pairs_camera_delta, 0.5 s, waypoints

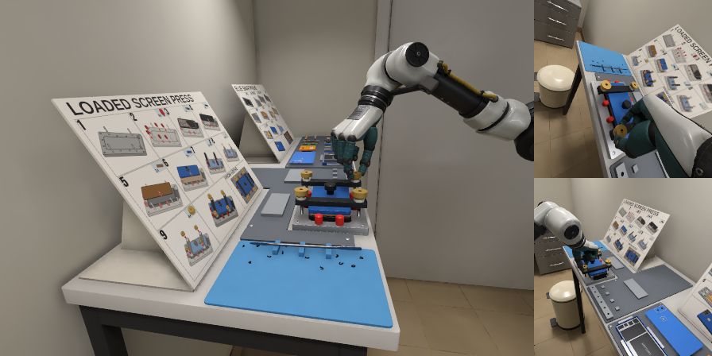R 191 -13 590, 6 95 31, -85 21 -48, 8, tips 14 31 124, 15 64 125, 7 44 72, -10 40 64, -21 39 57. Base. Camera 240, -6 -95 -31

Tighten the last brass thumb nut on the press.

position x=+0 y=+0 z=+1 rotation rx=+3.6 ry=+57.6 rz=+19.0 grip=-8 thumb thumb_x=+4 thumb_y=+21 thumb_z=-8 index index_x=+4 index_y=-22 index_z=-8 middle middle_x=+0 middle_y=+0 middle_z=-6 ring ring_x=+0 ring_y=+0 ring_z=-5 little little_x=+0 little_y=+0 little_z=-4 | base forward=+0 left=+0 turn_left=+0.0
